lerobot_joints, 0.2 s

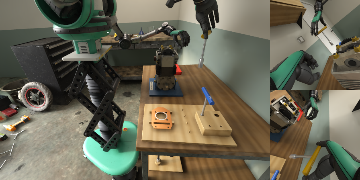R joints 126 42 -129 99 -72 31 148, 561 -124 1151, 40 -16 -90, 32 95 -3, 96, tips 23 -10 121, 23 117 119, 4 119 124, -15 130 111, -33 115 94. L joints 18 23 0 93 84 -67 -60, 534 166 1041, 32 -49 -81, -42 69 -59, 16, tips 15 -31 124, 21 -62 125, 4 -62 125, -12 -63 122, -28 -65 109. Torso joints 378. Base. Camera 313 -736 1242, -11 85 -51, 99 9 -6
{"right_j1.pos": 125.7, "right_j2.pos": 42.2, "right_j3.pos": -128.9, "right_j4.pos": 99.0, "right_j5.pos": -71.9, "right_j6.pos": 31.2, "right_j7.pos": 147.7, "right_grip.pos": 100, "right_thumb_x.pos": 23.3, "right_thumb_y.pos": -9.5, "right_thumb_z.pos": 120.9, "right_index_x.pos": 22.6, "right_index_y.pos": 117.3, "right_index_z.pos": 119.1, "right_middle_x.pos": 3.5, "right_middle_y.pos": 118.9, "right_middle_z.pos": 124.4, "right_ring_x.pos": -15.2, "right_ring_y.pos": 129.9, "right_ring_z.pos": 110.7, "right_little_x.pos": -33.1, "right_little_y.pos": 115.4, "right_little_z.pos": 94.1, "left_j1.pos": 18.1, "left_j2.pos": 23.2, "left_j3.pos": 0.1, "left_j4.pos": 92.7, "left_j5.pos": 84.2, "left_j6.pos": -66.8, "left_j7.pos": -60.3, "left_grip.pos": 16, "left_thumb_x.pos": 14.9, "left_thumb_y.pos": -31.2, "left_thumb_z.pos": 124.4, "left_index_x.pos": 21.0, "left_index_y.pos": -61.9, "left_index_z.pos": 125.3, "left_middle_x.pos": 3.9, "left_middle_y.pos": -62.3, "left_middle_z.pos": 124.8, "left_ring_x.pos": -12.5, "left_ring_y.pos": -62.5, "left_ring_z.pos": 121.7, "left_little_x.pos": -27.8, "left_little_y.pos": -64.7, "left_little_z.pos": 109.2, "t1.pos": 377.6, "forward.pos": 0.0, "left.pos": 0.0, "turn_left.pos": 0.0}

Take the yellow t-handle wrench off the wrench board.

{"right_j1.pos": 128.6, "right_j2.pos": 43.3, "right_j3.pos": -125.0, "right_j4.pos": 104.6, "right_j5.pos": -68.8, "right_j6.pos": 34.8, "right_j7.pos": 144.6, "right_grip.pos": 100, "right_thumb_x.pos": 21.5, "right_thumb_y.pos": 4.3, "right_thumb_z.pos": 123.3, "right_index_x.pos": 22.5, "right_index_y.pos": 117.2, "right_index_z.pos": 119.1, "right_middle_x.pos": 4.6, "right_middle_y.pos": 102.8, "right_middle_z.pos": 128.6, "right_ring_x.pos": -15.1, "right_ring_y.pos": 129.9, "right_ring_z.pos": 111.3, "right_little_x.pos": -33.9, "right_little_y.pos": 115.7, "right_little_z.pos": 93.8, "left_j1.pos": 18.1, "left_j2.pos": 23.2, "left_j3.pos": 0.2, "left_j4.pos": 92.7, "left_j5.pos": 84.2, "left_j6.pos": -66.9, "left_j7.pos": -60.3, "left_grip.pos": 17, "left_thumb_x.pos": 15.0, "left_thumb_y.pos": -31.0, "left_thumb_z.pos": 124.0, "left_index_x.pos": 21.0, "left_index_y.pos": -62.1, "left_index_z.pos": 125.4, "left_middle_x.pos": 3.9, "left_middle_y.pos": -62.5, "left_middle_z.pos": 124.9, "left_ring_x.pos": -12.5, "left_ring_y.pos": -62.4, "left_ring_z.pos": 121.8, "left_little_x.pos": -27.7, "left_little_y.pos": -64.5, "left_little_z.pos": 109.2, "t1.pos": 377.3, "forward.pos": 0.0, "left.pos": 0.0, "turn_left.pos": 0.0}
